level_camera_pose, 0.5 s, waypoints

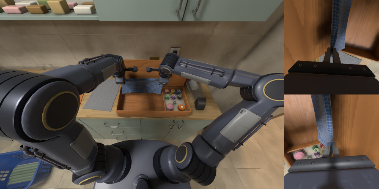R 121 443 462, 0 88 47, 1 -47 88, 6. L -122 444 464, 0 89 46, -1 46 -89, 7. Base. Head 0 53. Camera 652, 0 80 61, 100 0 0
R530611366500588547501453588006 L469611366500589546499546411007 B500500500 E500500

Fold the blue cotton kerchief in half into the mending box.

R530621368500588547501453588004 L470621368500588547499547412004
